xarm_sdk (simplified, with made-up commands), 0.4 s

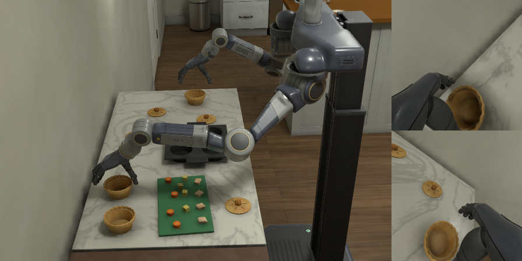R 452 -390 103, 0 0 -100, 99 -13 0, 96, tips 15 -19 119, 21 113 120, 4 114 122, -13 114 118, -28 111 97. L 714 300 57, 0 0 -100, -98 20 0, 96, tips 15 19 120, 21 -112 122, 4 -113 122, -13 -113 118, -28 -109 99. Base. Camera 408 1669 1021, 2 -87 -49, -100 -1 -3
right.set_servo_cartesian([451.5, -390.4, 102.6, 179.9, 0.1, 82.3])
right.set_gripper_position(850)
right.move_thumb(15.1, -19.0, 119.0)
right.move_index(21.0, 113.0, 120.1)
right.move_middle(3.9, 113.6, 121.6)
right.move_ring(-12.6, 114.0, 117.8)
right.move_little(-27.7, 111.5, 97.1)
left.set_servo_cartesian([713.9, 300.5, 56.6, 179.9, -0.2, -101.3])
left.set_gripper_position(850)
left.move_thumb(14.9, 19.0, 119.7)
left.move_index(20.7, -112.0, 121.5)
left.move_middle(4.0, -113.0, 121.8)
left.move_ring(-12.6, -113.0, 117.9)
left.move_little(-27.9, -109.1, 99.0)
base.move(0.0, 0.0, 0.0)

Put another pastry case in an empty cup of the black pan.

right.set_servo_cartesian([451.7, -390.3, 102.6, 179.9, 0.0, 82.3])
right.move_thumb(15.1, -19.3, 118.9)
right.move_index(20.9, 112.9, 119.6)
right.move_middle(3.9, 113.6, 120.9)
right.move_ring(-12.6, 113.9, 117.8)
right.move_little(-27.7, 111.7, 97.6)
left.set_servo_cartesian([713.4, 300.6, 45.4, 180.0, -0.1, -101.3])
left.move_thumb(14.9, 19.0, 118.7)
left.move_index(20.7, -116.0, 119.4)
left.move_middle(4.0, -113.5, 121.5)
left.move_ring(-12.6, -113.5, 117.6)
left.move_little(-28.6, -111.4, 97.6)
base.move(0.0, -0.1, 0.0)
